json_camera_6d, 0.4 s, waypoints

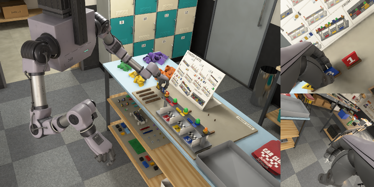R -151 272 1145, -5 82 57, 86 32 -40, 43, tips 15 18 124, 23 76 125, 5 76 125, -11 40 65, -27 38 59. L 175 -39 2102, -4 82 56, -87 25 -43, 17, tips 15 -31 124, 22 -63 125, 5 -63 125, -11 -40 66, -27 -38 59. Base. Camera 1203, 4 -82 -57
{"right": {"position": [-0.151, 0.272, 1.145], "rotation": [0.509, -0.468, 0.722, 0.859, 0.322, -0.397], "gripper": 0.043, "thumb": [0.015, 0.018, 0.124], "index": [0.023, 0.076, 0.125], "middle": [0.005, 0.076, 0.125], "ring": [-0.011, 0.040, 0.065], "little": [-0.027, 0.038, 0.059]}, "left": {"position": [0.175, -0.039, 2.102], "rotation": [0.492, 0.508, -0.707, -0.870, 0.248, -0.427], "gripper": 0.017, "thumb": [0.015, -0.031, 0.124], "index": [0.022, -0.063, 0.125], "middle": [0.005, -0.063, 0.125], "ring": [-0.011, -0.040, 0.066], "little": [-0.027, -0.038, 0.059]}, "base": [0.000, 0.000, 0.000]}

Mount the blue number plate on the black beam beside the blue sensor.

{"right": {"position": [-0.151, 0.272, 1.145], "rotation": [0.509, -0.469, 0.722, 0.859, 0.322, -0.397], "gripper": 0.042, "thumb": [0.015, 0.018, 0.124], "index": [0.023, 0.076, 0.125], "middle": [0.005, 0.076, 0.125], "ring": [-0.012, 0.040, 0.065], "little": [-0.027, 0.038, 0.059]}, "left": {"position": [0.175, -0.039, 2.102], "rotation": [0.493, 0.507, -0.707, -0.869, 0.249, -0.427], "gripper": 0.006, "thumb": [0.015, -0.037, 0.124], "index": [0.021, -0.056, 0.125], "middle": [0.005, -0.059, 0.125], "ring": [-0.011, -0.040, 0.066], "little": [-0.027, -0.038, 0.059]}, "base": [0.000, 0.000, 0.000]}
